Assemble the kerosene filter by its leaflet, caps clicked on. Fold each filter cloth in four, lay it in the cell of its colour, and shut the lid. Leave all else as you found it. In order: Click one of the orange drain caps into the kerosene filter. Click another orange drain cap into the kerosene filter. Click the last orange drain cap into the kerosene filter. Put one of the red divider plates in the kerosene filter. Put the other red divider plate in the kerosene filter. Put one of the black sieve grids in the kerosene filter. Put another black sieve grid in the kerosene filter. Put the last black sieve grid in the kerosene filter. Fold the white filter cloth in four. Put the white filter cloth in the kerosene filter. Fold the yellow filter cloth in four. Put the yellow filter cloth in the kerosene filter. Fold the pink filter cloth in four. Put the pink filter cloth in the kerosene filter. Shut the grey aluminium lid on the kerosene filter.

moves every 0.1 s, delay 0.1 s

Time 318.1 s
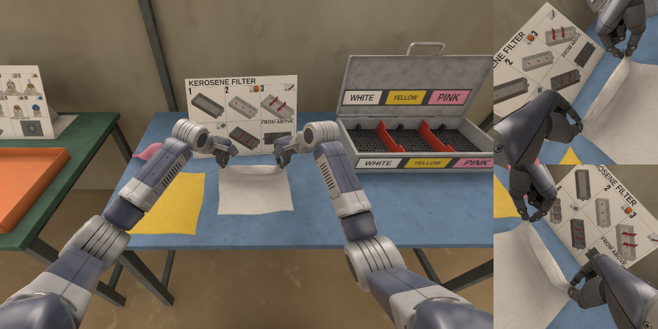C545 R531637381500600503458497591000t516538624i518552625m506545563r490543556l478542551e563617288 L481637382500600503457503410000t515460624i516447625m507455563r490457556l478458551e425608296 E500545

R501499485498498500500 L502499484499498500500
R502500484499498500500 L502499482498498500500
R502501484499498500500 L501499482498498500500
R501503484 L501501482499498500500
R500505484e504507490 L501504483
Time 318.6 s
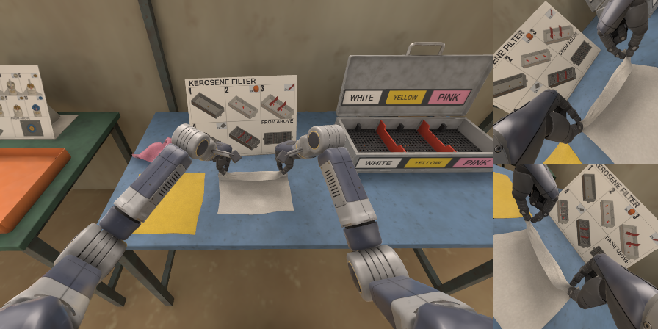C545 R531637374499600501454499589000t516538624i518552625m506545563r490543556l478542551e564621285 L482637373500600501461501408000t515460623i516447625m507455563r490457556l478458551e423611293 E500545

R501506484 L502506483
R501506485 L501507483
R501508486 L501508484
R501510487 L501510486
R500511489 L501512487
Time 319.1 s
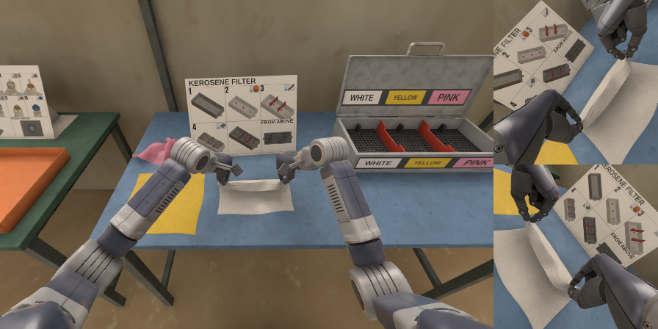C545 R531641366499600500454500589000t516538624i518552625m506545563r490543556l478542551e565625278 L482640365500600500462500408000t515460623i516447625m507455563r490457556l478458551e422617287 E500545

R500512490 L501512488
R501513491 L500513490
R501513493 L500514492e498505492
R500511495 L500512494
R500509496 L500510496
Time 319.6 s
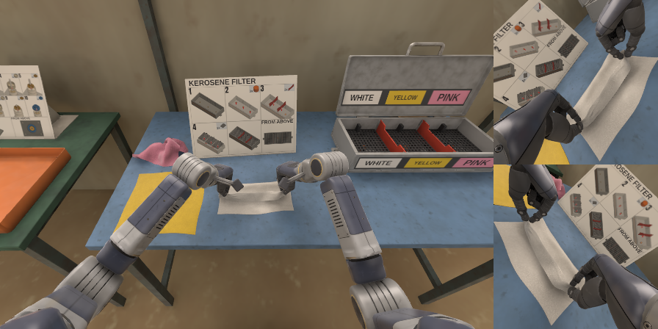C545 R532648361499600500454500589000t516538624i518552625m506545563r490543556l478542551e564629271 L483648359500600500462500408000t515460623i516447625m507455563r490457556l478458551e421622281 E500545

R500506497 L500507497
R500503498 L500504498
hold
R500500499
hold
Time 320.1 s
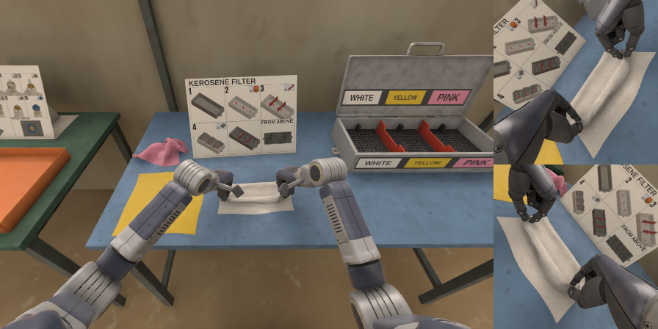C545 R532651360500600500454500589000t516538624i518552625m506545563r490543556l478542551e564631269 L483651358500600500462500408000t515460623i516447625m507455563r490457556l478458551e421623279 E500545

hold
R500501499 L500502499
R500503499 L500504499
R500504499 L500505499
R500504499 L499504499
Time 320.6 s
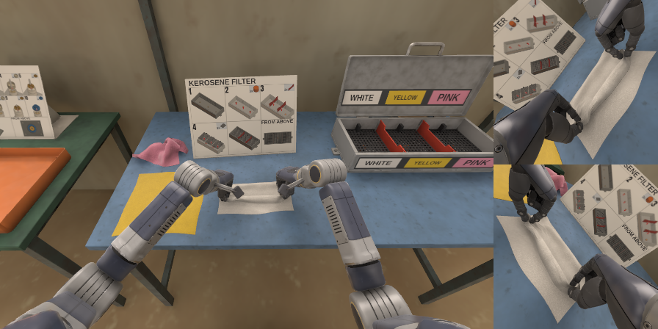C545 R532652360499600500454500589000t516538624i518552625m506545563r490543556l478542551e564631269 L483652358500600500462500408000t515460623i516447625m507455563r490457556l478458551e421623279 E500545

L499503499
R500501500
hold
hold
R500501498i502482492 L500501498i504519492
R501501497t500509496i500491496m500499502r500499502l501499501 L500501497t501491496i502509496m500500502r500501502l500501501
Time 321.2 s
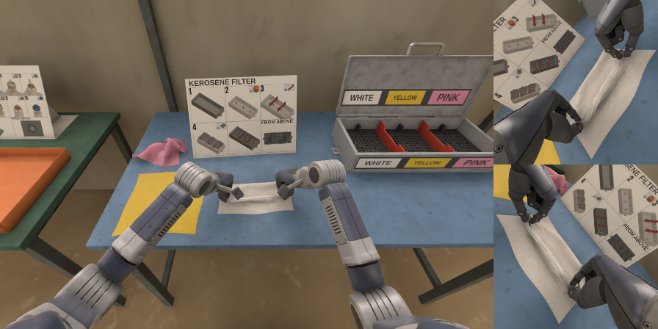C545 R531653361499600500454500589000t516538624i518552625m506545563r490543556l478542551e564631269 L483653358500600500461500408000t515460623i516447625m507455563r490457556l478458551e421624279 E500545

R501501496t500491500i499510500m500500504r500496504l500499503 L500501496t500510500i499490500m500502504r500501503l500501503
R501500496t500479501i499524501m500499508r500498508l501497506 L500501496t500522501i499477501m500501507r500502508l501502507
R500500496t500476501i499526501m500499506r500499507l501498506 L500500496t500525501i498475501r500501505l501501504
R500500496t499478500i498519500m500500503 L500500496i499477500m500500503
R500500496t499485500i499508500m500500504r500500502 L500501496t500506500i499485499m500500505r500500502l500500502
